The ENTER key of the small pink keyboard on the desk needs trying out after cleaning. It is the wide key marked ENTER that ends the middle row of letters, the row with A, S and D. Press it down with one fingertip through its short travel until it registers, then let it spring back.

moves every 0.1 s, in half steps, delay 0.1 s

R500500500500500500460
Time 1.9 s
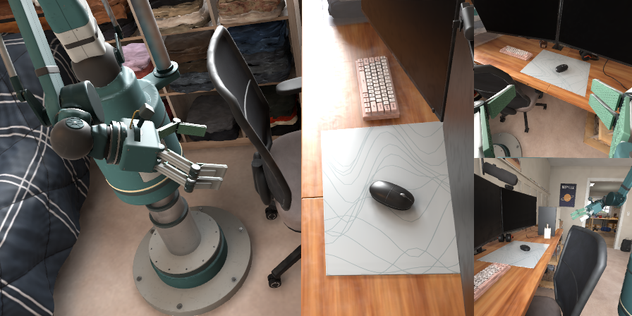C545 R451681436582553522529494404164e366525515

R513500506498500501460
R532498512495498503460
R556498523493498507500
R576500532489498509460
R586502544487498509460
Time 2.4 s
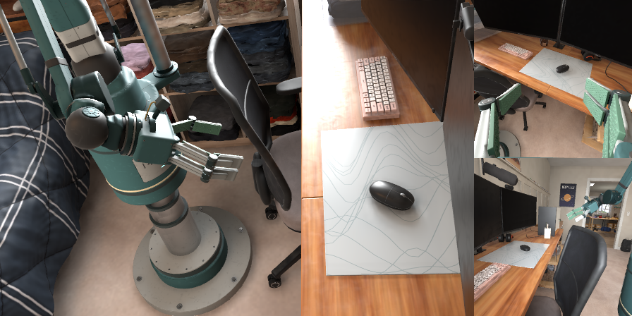C545 R460680440579557521531492405134e367524519

R584504548486498507460
R582508552486498507460
R580510553487498506460
R578512554487498506467
R576514558487498506500
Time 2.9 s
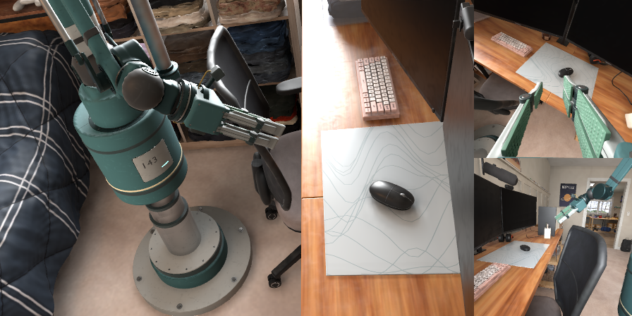C545 R481683452573566517535484408050e366524529

R574516562487498506500
R571520561487498506500
R572522563488496508500
R572524563488496508500
R570524564488496508500
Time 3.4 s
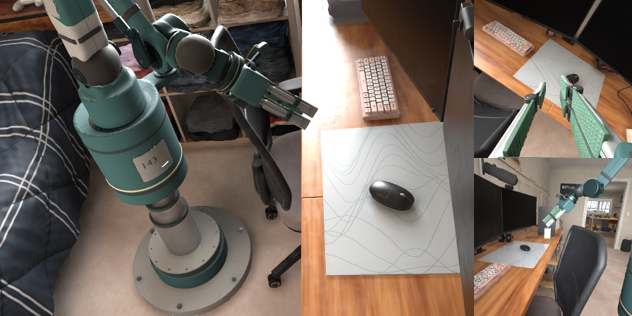C545 R504689470565575509540476412035e368524531

R569526565488496508500
R570530567488494508500
R569534569488494508500
R569536569489494509500
R568536568489496509500
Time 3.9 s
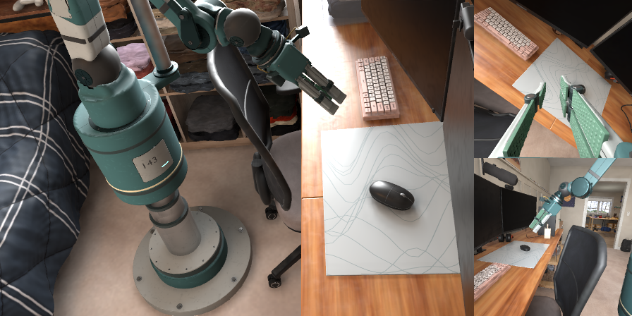C545 R523697488558582500546468417035e380525529

R567540566489496509500
R565542567489494509500
R565544567490494511500
R564548565490494511500
R564552561489494509500
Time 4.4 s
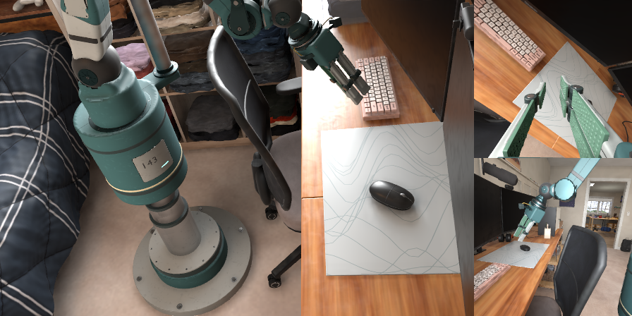C545 R542709507549587492552463423035e402529530

R562556558494496506500
R559558554
R553556544
R544550534
R531540518
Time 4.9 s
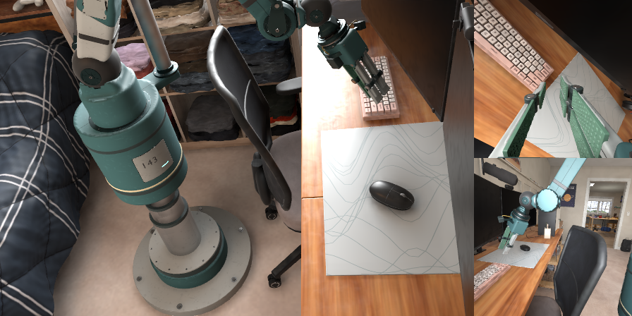C545 R558725521546588489554462425035e427539534

R521530510
R510516505
hold
hold
hold
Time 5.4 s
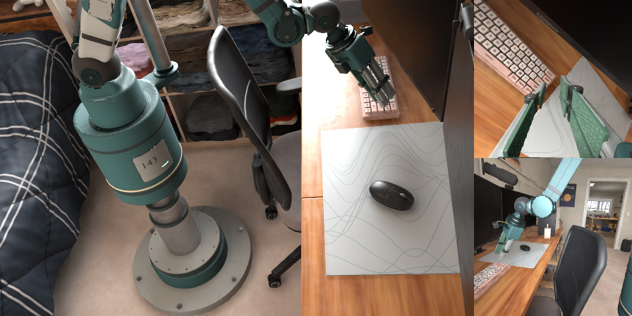C545 R562730523546588490555462425035e436543535

hold
R513508506
R524518511
R524526511
R515524505
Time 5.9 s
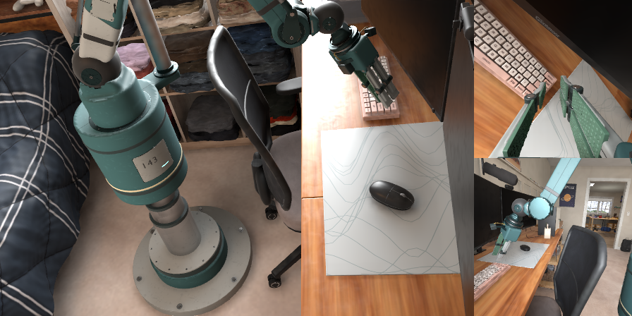C545 R565733525546588490555463425035e439545535

R508522502
R503518501
R500516500
R499514498
R499510498
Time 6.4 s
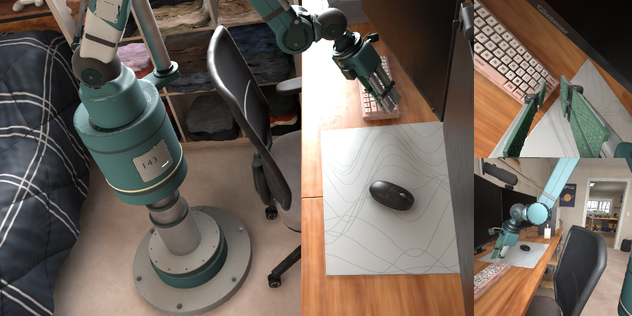C545 R566738525547588490555462425035e445549535

R500504500
R500494500
R496482501498500501500
R479466504
R464460507
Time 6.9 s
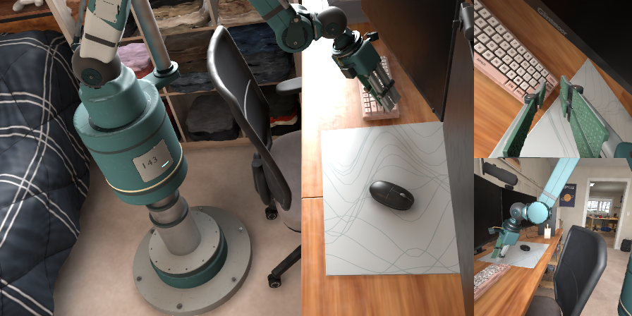C545 R565736525546588490555463425035e444548535

R472474504
hold
hold
R500498500
hold
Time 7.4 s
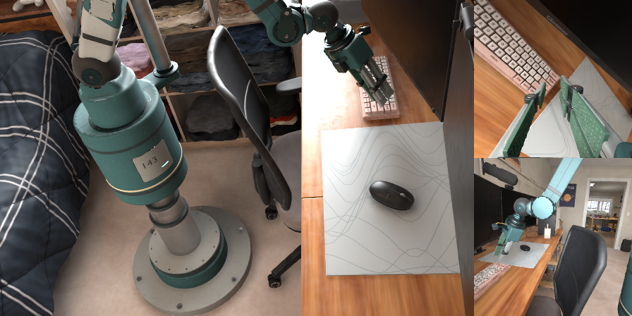C545 R561731526546588489555462425035e437544536

R500500500
R491490494500500500540
R473472484500500500540
R456454476500500500540
R447444470500500500540
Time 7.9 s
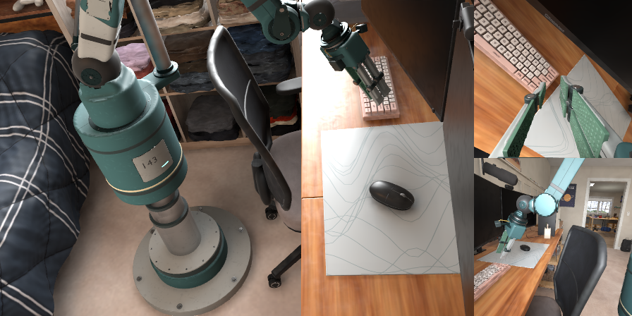C545 R557727524546588489555462425035e432542535

R447442470500500500540
R455452475500500500540
R465464480500502500540
R474474486499502498540
R486484493499500498540
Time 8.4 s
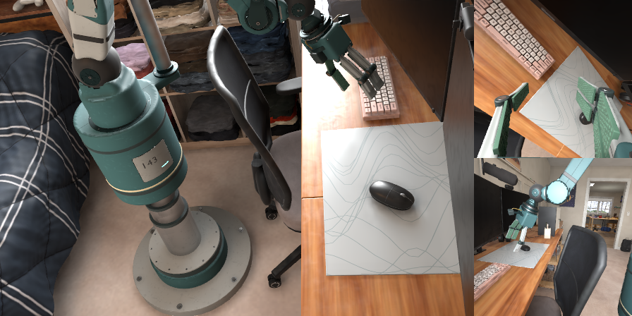C545 R545715517545589490555463425115e412532533

R495494496500500500531
hold
hold
hold
hold
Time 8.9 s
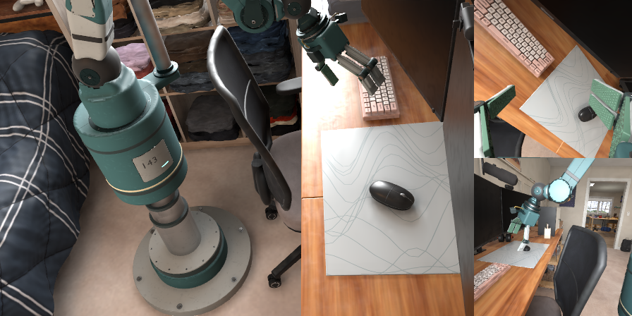C545 R543712516546588490555463425164e409531533

hold
hold
hold
hold
hold
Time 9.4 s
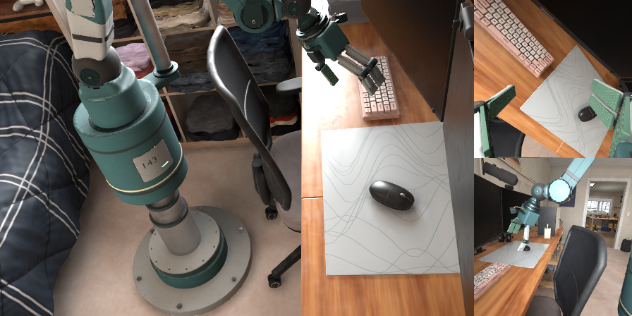C545 R543712516546588490555463425164e409531533

hold
hold
hold
hold
hold
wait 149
done
